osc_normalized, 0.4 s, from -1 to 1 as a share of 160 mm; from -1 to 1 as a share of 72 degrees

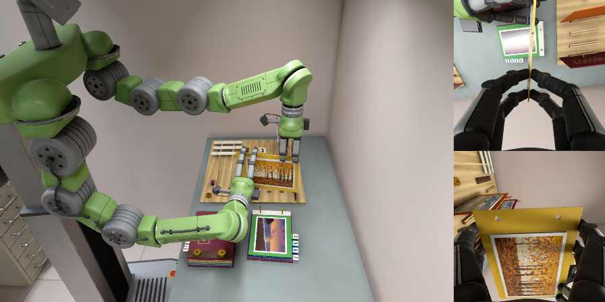R 538 -26 245, 32 95 -2, -1 2 100, 126, tips 18 -78 144, 18 75 145, -18 76 145, -18 -78 144. L 656 -71 313, -1 -5 -100, 31 95 -5, 0, tips 18 7 146, 18 -6 146, -18 -6 146, -18 6 146. Base. Camera 465 -847 904, 0 82 -57, 100 -5 -7

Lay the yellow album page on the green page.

[0.000, 0.000, 0.000, 0.000, 0.000, 0.000, -0.92, 0.000, 0.013, 0.005, 0.000, -0.015, 0.005, 0.000, -0.014, 0.004, 0.000, 0.021, 0.006, 0.000, 0.000, 0.000, 0.000, 0.000, 0.000, 0.95, 0.000, 0.099, 0.039, 0.000, -0.139, 0.058, 0.000, -0.140, 0.060, 0.000, 0.145, 0.061, 0.000, 0.000, 0.000]
